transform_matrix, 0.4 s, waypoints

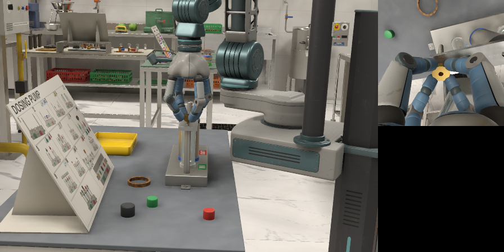R 234 266 188, 0 0 -100, -49 -87 0, 23, tips 0 -21 157, 21 0 157, 0 21 157, -22 0 157. Base. Camera -407 1343 463, 49 -84 -24, -86 -51 3
matrix: 0.872 -0.489 0.001 0.234 -0.489 -0.872 -0.002 0.266 0.002 0.001 -1.000 0.188; gripper: 0.023; thumb: 0.000 -0.021 0.157; index: 0.021 0.000 0.157; middle: 0.000 0.021 0.157; ring: -0.022 0.000 0.157
base: 0.000 0.000 0.000

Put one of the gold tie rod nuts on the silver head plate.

matrix: 0.872 -0.489 0.001 0.234 -0.489 -0.872 -0.001 0.266 0.002 0.000 -1.000 0.180; gripper: 0.009; thumb: 0.000 -0.009 0.152; index: 0.003 0.000 0.148; middle: 0.000 0.002 0.147; ring: -0.004 0.000 0.148
